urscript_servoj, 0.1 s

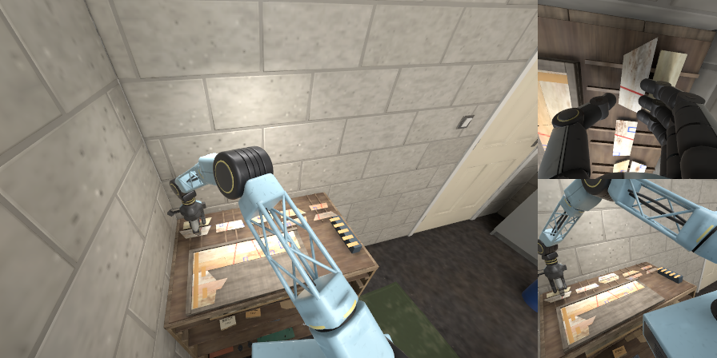R joints -32 57 14 72 -15 53 32, 698 523 71, 0 -1 -100, 96 27 -1, 37, tips 0 -31 176, 30 29 178, 0 29 178, -30 29 178. Torso joints 571. Base. Camera 27 200 885, 79 -4 -61, -5 -100 0
servoj([-0.5523, 0.9968, 0.2382, 1.2603, -0.2535, 0.9204, 0.5628])
rq_move(192)
set_thumb([0.000, -0.031, 0.176])
set_index([0.030, 0.029, 0.178])
set_middle([0.000, 0.029, 0.178])
set_ring([-0.030, 0.029, 0.178])
set_torso([0.571])
set_base([0.000, 0.000, 0.0000])

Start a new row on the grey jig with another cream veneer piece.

servoj([-0.5848, 1.0388, 0.2208, 1.1800, -0.2324, 0.9514, 0.6322])
set_base([0.000, 0.000, 0.0001])
